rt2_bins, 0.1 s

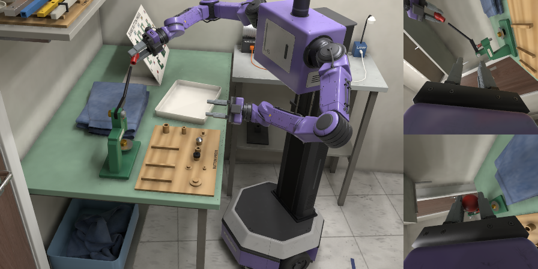R 623 -265 296, 90 17 -40, -34 -30 -89, 34. L 435 57 198, 86 -50 3, 35 56 -76, 36. Base. Camera 1031 1259 1027, -35 -74 -58, -91 41 3

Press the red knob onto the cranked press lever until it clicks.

0 129 128 128 129 128 128 188 128 128 128 128 128 128 157 128 128 128
